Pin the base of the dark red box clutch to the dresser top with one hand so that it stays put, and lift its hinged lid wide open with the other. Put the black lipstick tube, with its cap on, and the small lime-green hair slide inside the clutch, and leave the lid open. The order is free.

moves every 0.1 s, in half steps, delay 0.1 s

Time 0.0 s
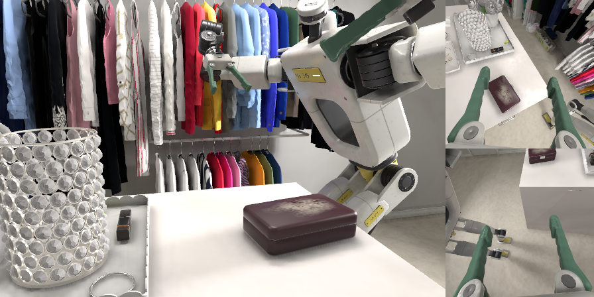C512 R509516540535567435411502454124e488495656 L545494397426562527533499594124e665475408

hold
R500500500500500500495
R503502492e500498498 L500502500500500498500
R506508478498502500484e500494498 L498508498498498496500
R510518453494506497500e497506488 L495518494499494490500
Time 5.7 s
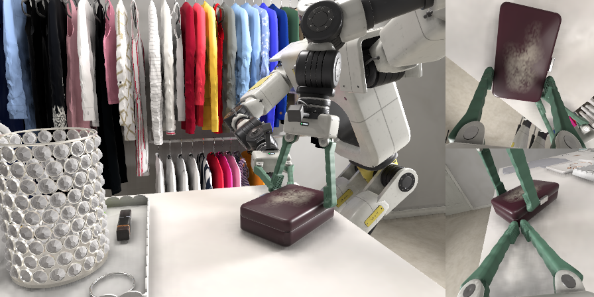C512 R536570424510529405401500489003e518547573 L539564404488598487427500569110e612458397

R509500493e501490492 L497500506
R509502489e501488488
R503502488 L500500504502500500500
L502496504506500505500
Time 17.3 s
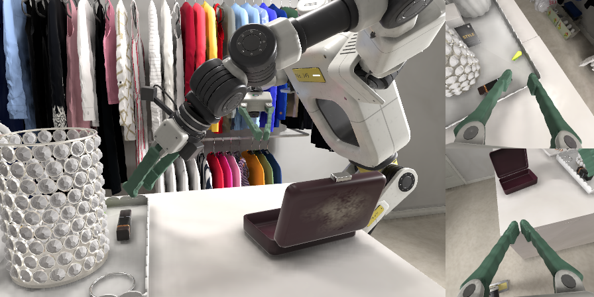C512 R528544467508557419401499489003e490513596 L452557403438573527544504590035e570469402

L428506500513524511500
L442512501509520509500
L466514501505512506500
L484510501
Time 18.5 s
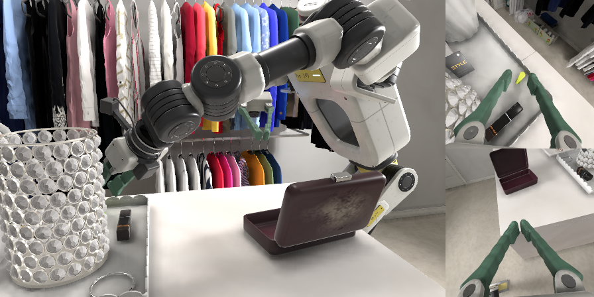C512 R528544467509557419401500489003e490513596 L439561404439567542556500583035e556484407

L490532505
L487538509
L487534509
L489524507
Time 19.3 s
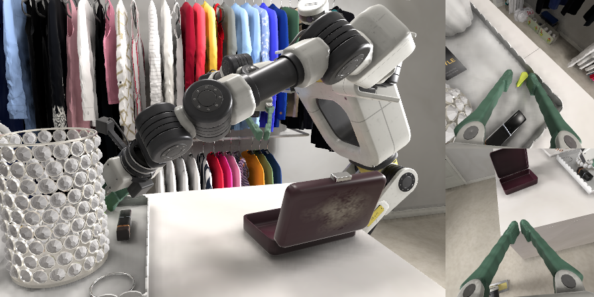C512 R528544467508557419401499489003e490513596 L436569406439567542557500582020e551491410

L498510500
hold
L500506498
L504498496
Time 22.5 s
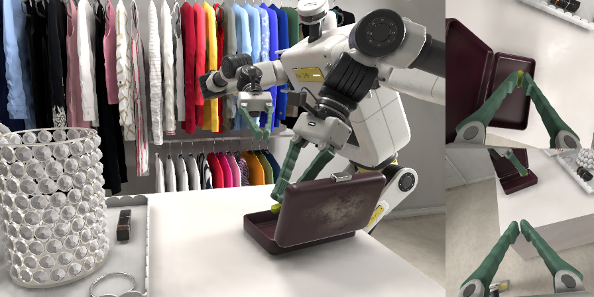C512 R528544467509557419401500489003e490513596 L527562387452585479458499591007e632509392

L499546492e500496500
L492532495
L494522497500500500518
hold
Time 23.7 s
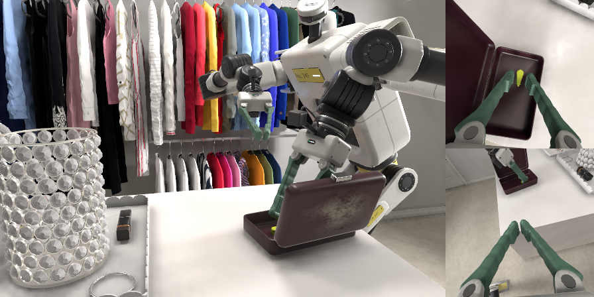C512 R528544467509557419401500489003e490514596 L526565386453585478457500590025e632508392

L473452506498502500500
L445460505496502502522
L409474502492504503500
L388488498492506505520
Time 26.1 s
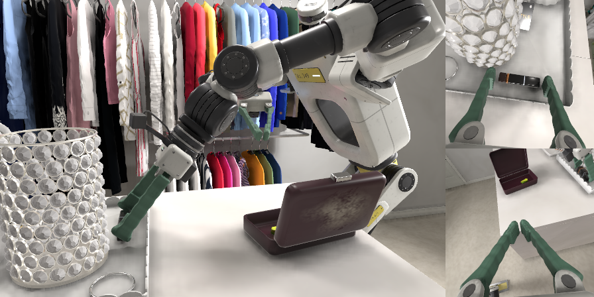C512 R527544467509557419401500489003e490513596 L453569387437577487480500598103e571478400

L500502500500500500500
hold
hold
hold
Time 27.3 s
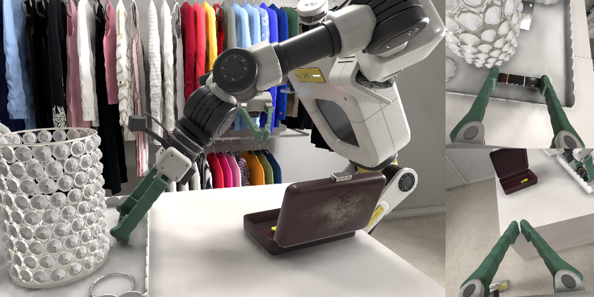C512 R527544467509557419401500489003e490514596 L453569387437577487480500598088e571478400

hold
hold
hold
hold
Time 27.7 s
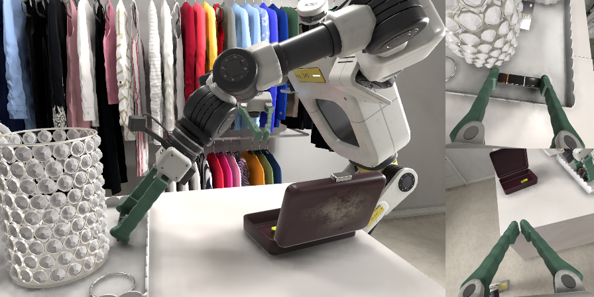C512 R527544467509557419401500489003e490514596 L453569387437577487480500598088e571478400

hold
hold
hold
hold
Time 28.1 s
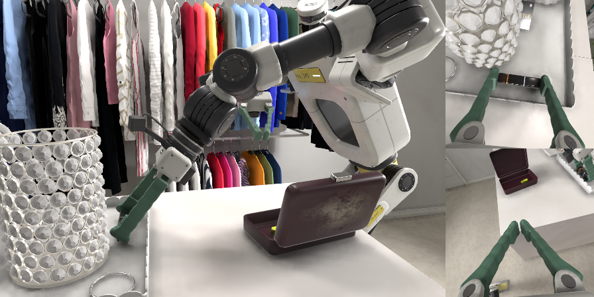C512 R527544467509557419401500489003e490514596 L453569387437577487480500598088e571478400

hold
hold
hold
hold
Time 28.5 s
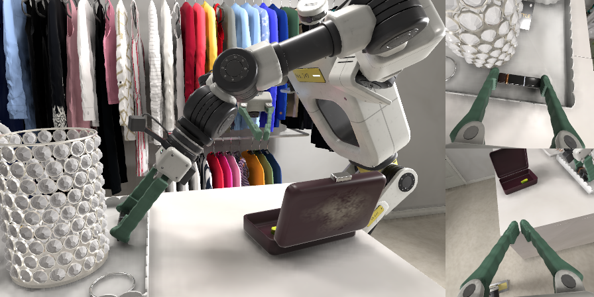C512 R527544467509557419401500489003e490514596 L453569387437577487480500598088e571478400

hold
hold
hold
hold
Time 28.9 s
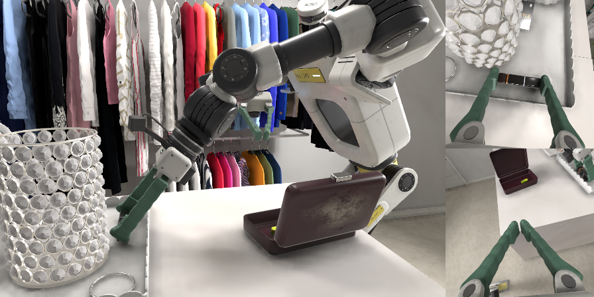C512 R527544467509557419401500489003e490514596 L453569387437577487480500598088e571478400

hold
hold
hold
hold
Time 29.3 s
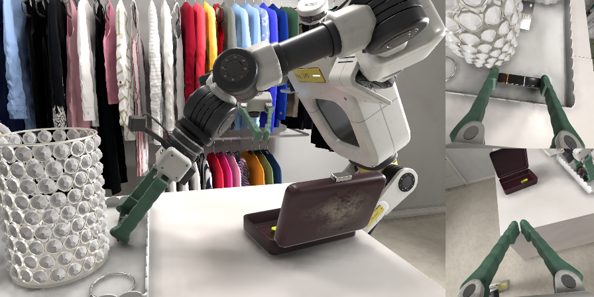C512 R527544467509557419401500489003e490514596 L453569387437577487480500598088e571478400

hold
hold
hold
hold
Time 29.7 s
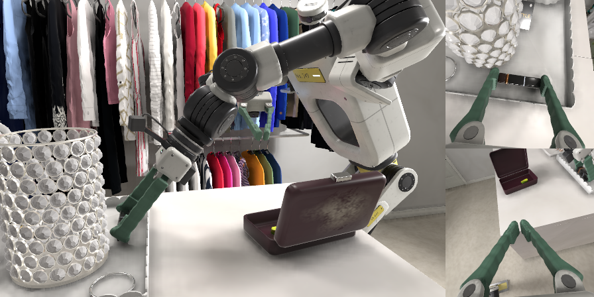C512 R527544467509557419401500489003e490514596 L453569387437577487480500598088e571478400

hold
hold
hold
hold
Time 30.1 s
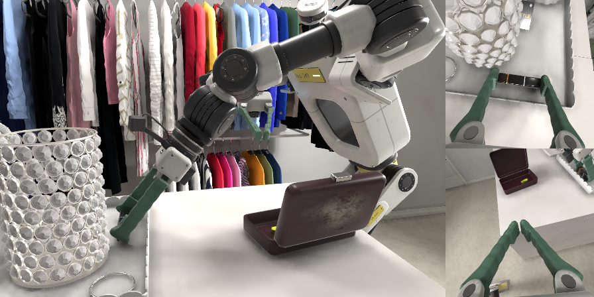C512 R527544467509557419401500489003e490514596 L453569387437577487480500598088e571478400

hold
hold
hold
hold
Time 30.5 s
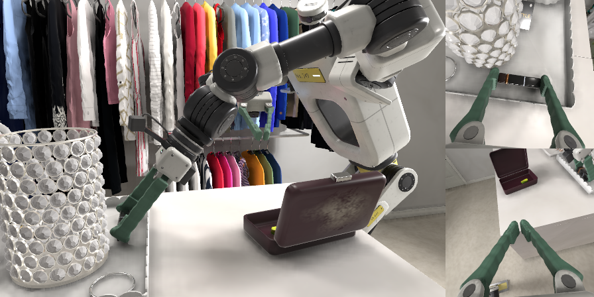C512 R527544467509557419401500489003e490514596 L453569387437577487480500598088e571478400

hold
hold
hold
hold
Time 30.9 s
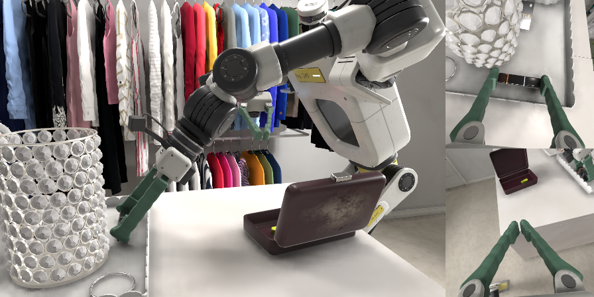C512 R527544467509557419401500489003e490514596 L453569387437577487480500598088e571478400

hold
hold
hold
hold
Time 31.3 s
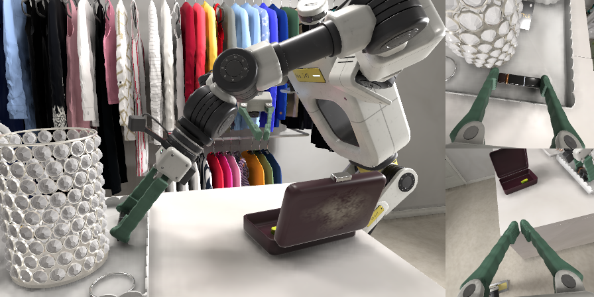C512 R527544467509557419401500489003e490514596 L453569387437577487480500598088e571478400

hold
hold
L500498500
L504492500
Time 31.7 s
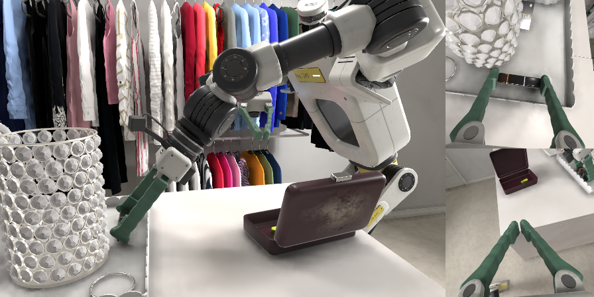C512 R527544467509557419401500489003e490514596 L453569387437577487480500598088e571478400

L508482503
L514466503
L516456503
L514462503
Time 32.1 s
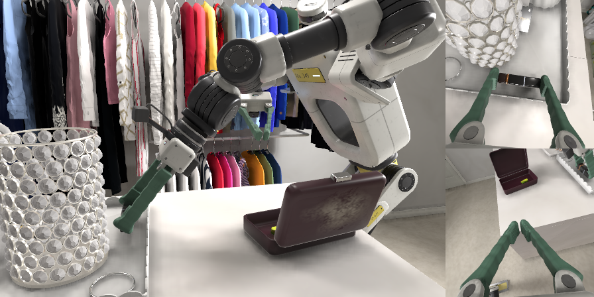C512 R527544467509557419401500489003e490514596 L455562388437576487480500598088e575475399

L510476503
L504488500
hold
hold
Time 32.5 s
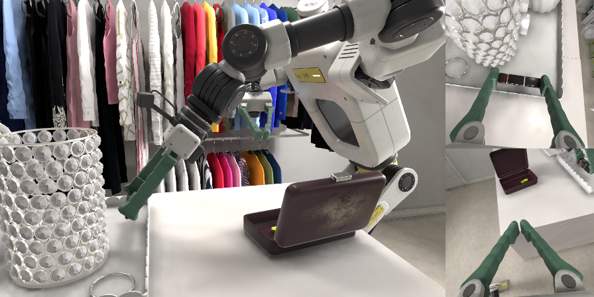C512 R527544467509557419401500489003e490514596 L457559388437577487480500598088e576473398

hold
hold
hold
hold
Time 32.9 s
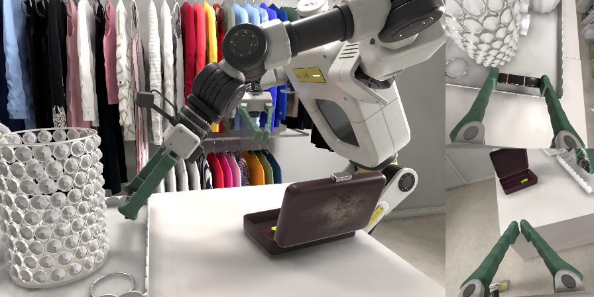C512 R528544467509557419401500489003e490514596 L457559388437577487480500598088e576473398

hold
hold
hold
hold
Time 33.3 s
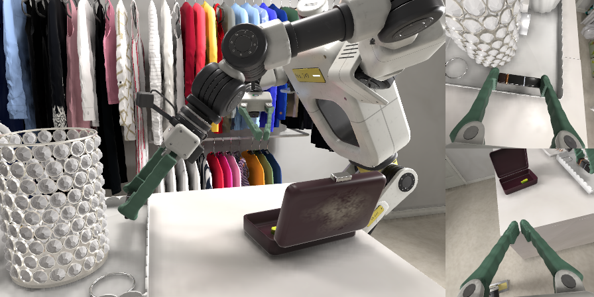C512 R528544467509557419401500489003e490514596 L457559388437577487480500598088e576473398

hold
hold
hold
hold
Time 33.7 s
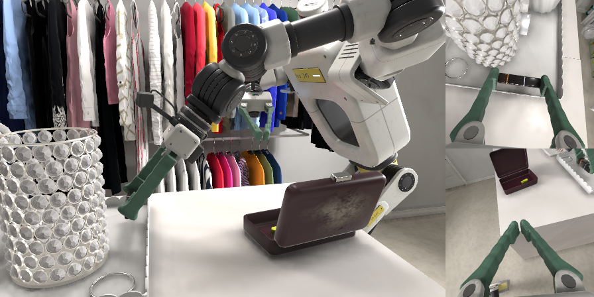C512 R528544467509557419401500489003e490514596 L457559388437577487480500598088e576473398

hold
hold
hold
hold
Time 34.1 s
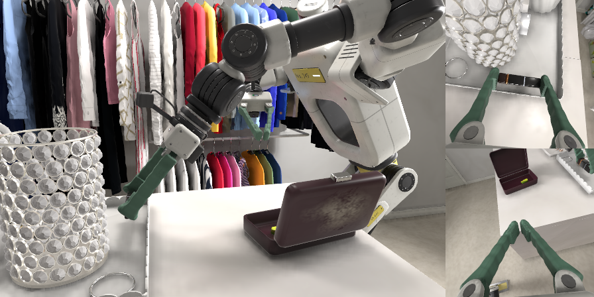C512 R528544467509557419401500489003e490514596 L457559388437577487480500598088e576473398

hold
hold
hold
hold
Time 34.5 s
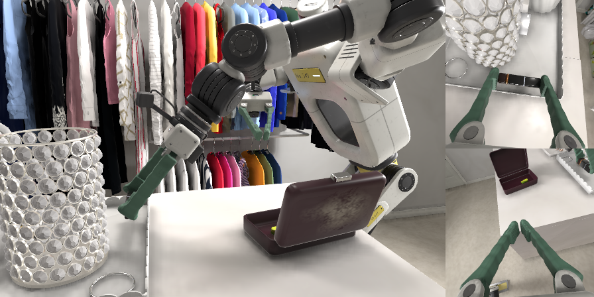C512 R528544467509557419401500489003e490514596 L457559388437577487480500598088e576473398

hold
hold
hold
hold
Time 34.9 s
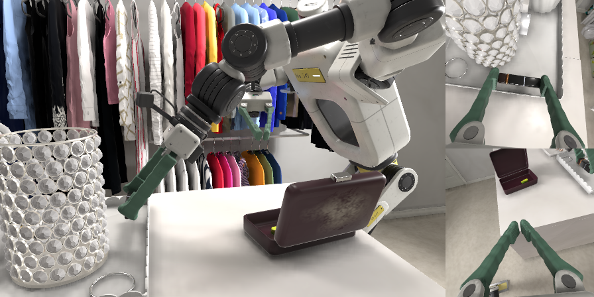C512 R528544467509557419401500489003e490514596 L457559388437577487480500598088e576473398

hold
hold
hold
hold
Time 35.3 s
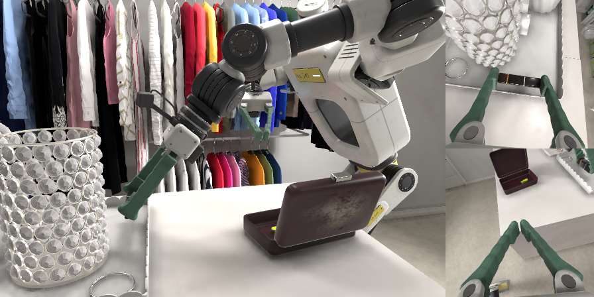C512 R528544467509557419401500489003e490514596 L457559388437577487480500598088e576473398

hold
hold
hold
hold
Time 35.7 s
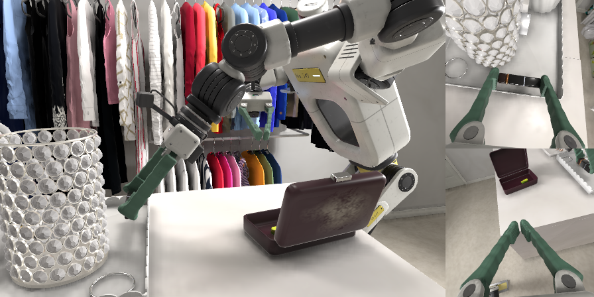C512 R528544467509557419401500489003e490514596 L457559388437577487480500598088e576473398

hold
hold
hold
hold
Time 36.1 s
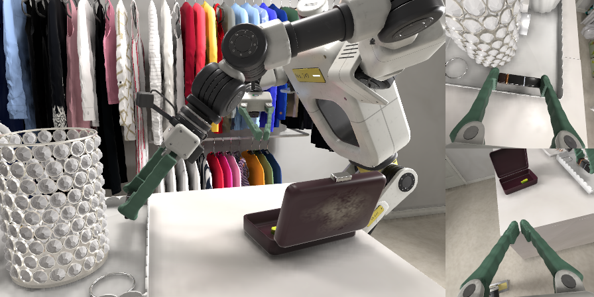C512 R528544467509557419401500489003e490514596 L457559388437577487480500598088e576473398

hold
hold
hold
hold
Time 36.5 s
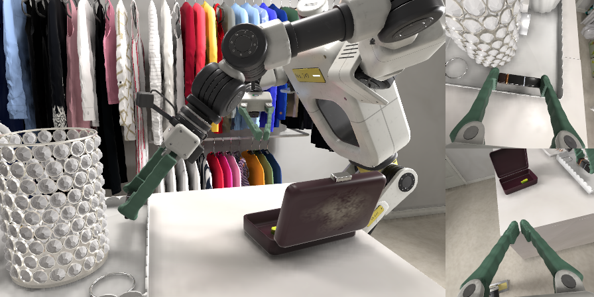C512 R528544467509557419401500489003e490514596 L457559388437577487480500598088e576473398

hold
hold
hold
hold
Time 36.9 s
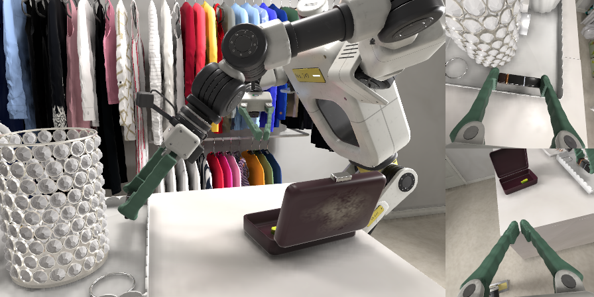C512 R528544467509557419401500489003e490514596 L457559388437577487480500598088e576473398

hold
hold
hold
hold
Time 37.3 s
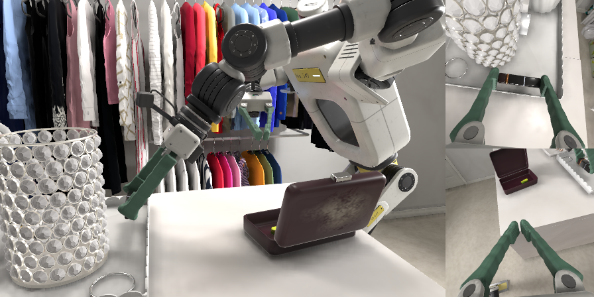C512 R528544467509557419401500489003e490514596 L457559388437577487480500598088e576473398

hold
hold
hold
hold
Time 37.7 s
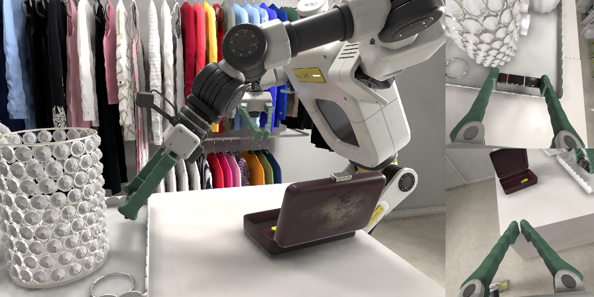C512 R528544467509557419401500489003e490514596 L457559388437577487480500598088e576473398

hold
hold
hold
hold
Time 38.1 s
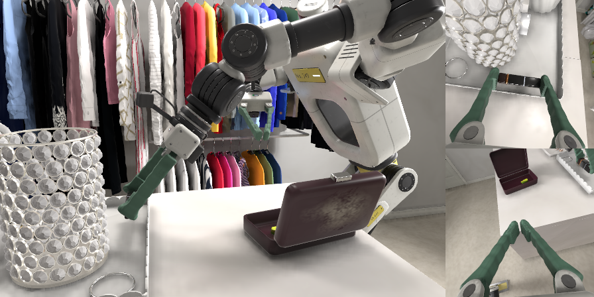C512 R528544467509557419401500489003e490514596 L457559388437577487480500598088e576473398

hold
hold
hold
hold
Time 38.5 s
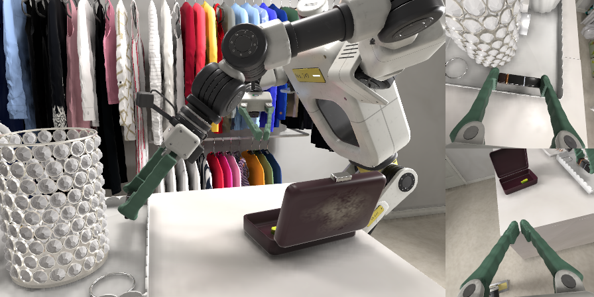C512 R528544467509557419401500489003e490514596 L457559388437577487480500598088e576473398

hold
hold
hold
hold
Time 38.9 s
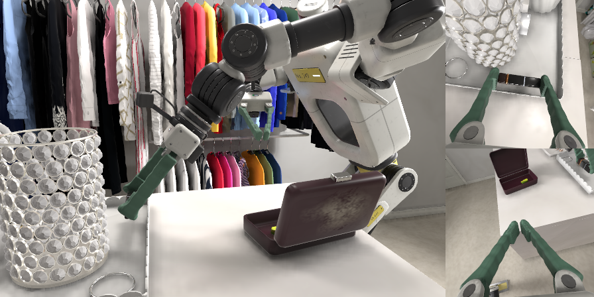C512 R528544467509557419401500489003e490514596 L457559388437577487480500598088e576473398

hold
hold
hold
hold
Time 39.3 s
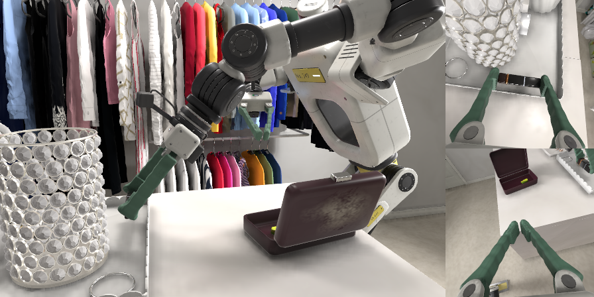C512 R528544467509557419401500489003e490514596 L457559388437577487480500598088e576473398

hold
hold
hold
hold
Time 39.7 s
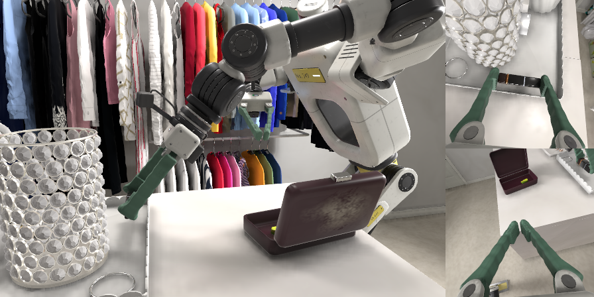C512 R528544467509557419401500489003e490514596 L457559388437577487480500598088e576473398

hold
L510496501500496500500
L524492500502488498500e517500493
L548488498502476496500e529496490
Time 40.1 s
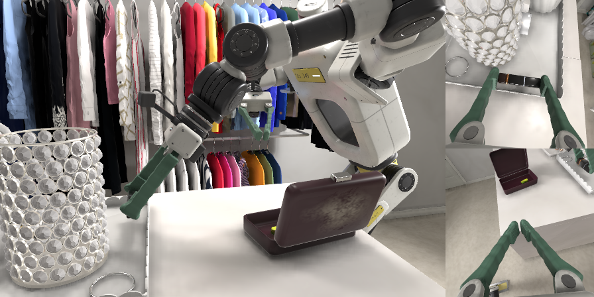C512 R527544467509557419401500489003e490513596 L459558388438577485476500597088e578473398

L575486496503464494500
L599484497505454492500
L617484496507444491500
L625484495505440488500
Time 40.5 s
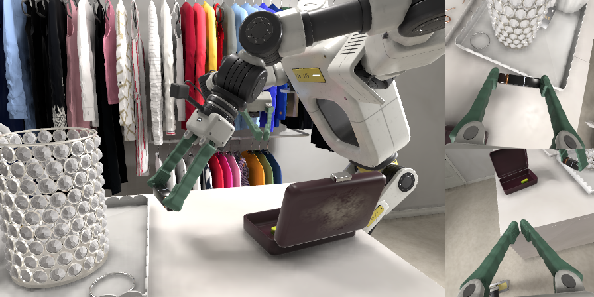C512 R527544467509557419401500489003e490514596 L479555387448580469446497584088e588470395

L627482495505438486500e512474505
L629482497505438486500e503458514
L629484497505438486500e496430528
L629482497505436486500e495408540
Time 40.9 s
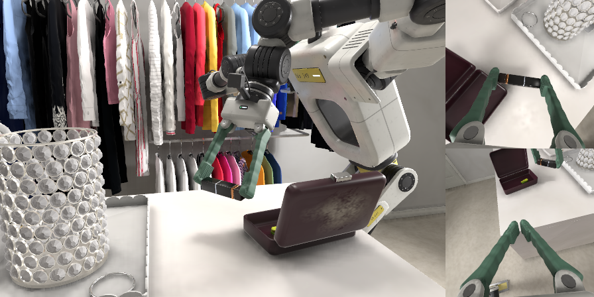C512 R528544467509557419401500489003e490514596 L505551386471584455415499553088e591462397

L627482497505436488500e494402548
L615490496507436491500e492410549
L597500494509438493500e484424551
L569514494510438497500e475454538
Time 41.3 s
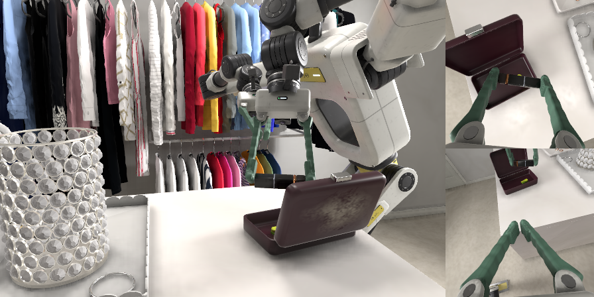C512 R528544467509557419401500489003e490513596 L529549386497588452401502511088e591444407

L541526491512440501500
L519540492512446503500
L509548489510456505500
L505552490506468505500
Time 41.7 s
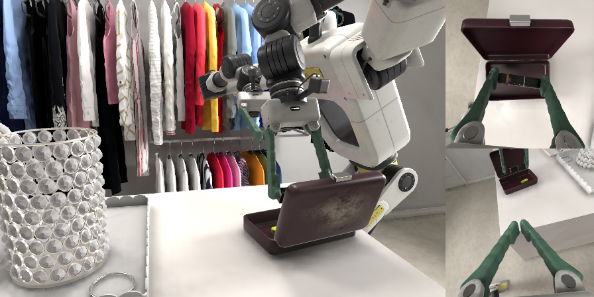C512 R527544467509557419401500489003e490514596 L535557384513591461404501471088e585446407

L505554490504480504500
L505550492
L503544492
L503530494
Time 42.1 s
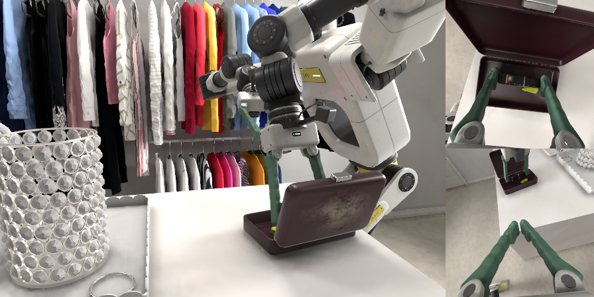C512 R527544467509557419401499489003e490513596 L536568382515592464407500463088e582452405

L500518496500500500514
L500508498
L500506500
L500504498
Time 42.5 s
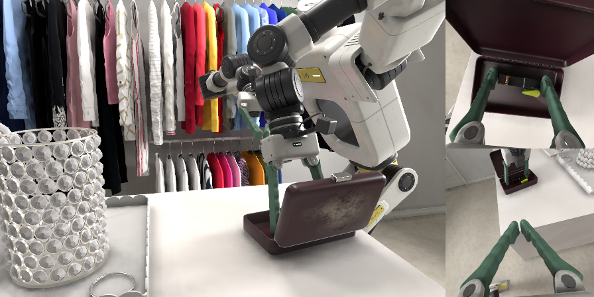C512 R528544467509557419401499489003e490513596 L536570382515592464407500463102e581453404

hold
hold
hold
L500492502
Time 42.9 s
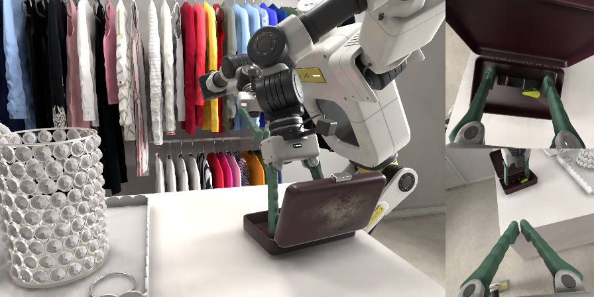C512 R528544467509557419401500489003e490514596 L536570381515592464407500463102e581454404

L498482504
L495464508
L491448513
L480434522
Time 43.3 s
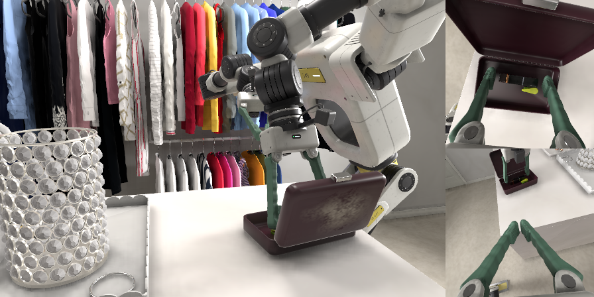C512 R527544467509557419401500489003e490514596 L535563383514592464407500463102e582450406

L469426529
L461430531
L461440529
L470458521
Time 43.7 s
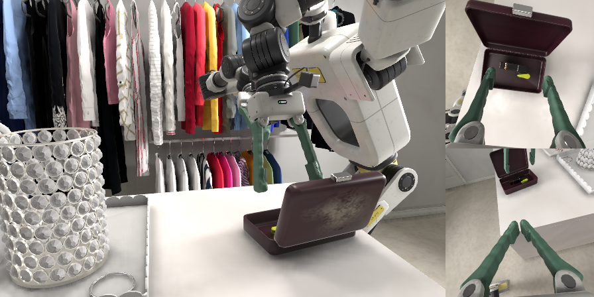C512 R527544467509557419401500489003e490514596 L528549389514592464407500463102e579441413

L481476514
L491490507
hold
hold
